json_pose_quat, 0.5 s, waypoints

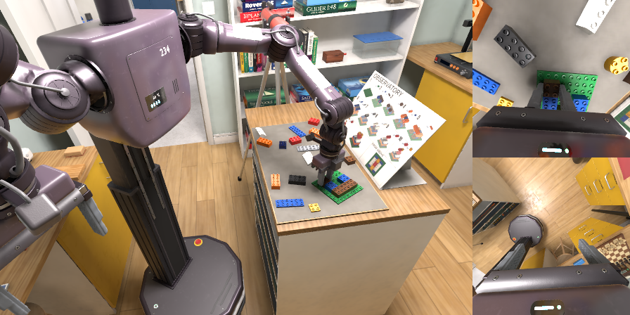R 284 -419 1247, 0 0 -100, 0 -100 0, 110. L 521 290 858, 0 0 -100, 53 85 0, 31. Base. Camera 595 -483 1557, -39 68 -62, 90 44 -8
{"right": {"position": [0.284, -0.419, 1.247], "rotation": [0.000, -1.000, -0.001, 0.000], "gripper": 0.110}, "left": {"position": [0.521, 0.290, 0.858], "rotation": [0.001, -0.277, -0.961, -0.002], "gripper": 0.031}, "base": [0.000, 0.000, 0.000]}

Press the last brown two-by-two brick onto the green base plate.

{"right": {"position": [0.284, -0.418, 1.248]}, "left": {"position": [0.520, 0.289, 0.862], "rotation": [-0.001, -0.282, -0.959, 0.001], "gripper": 0.041}}
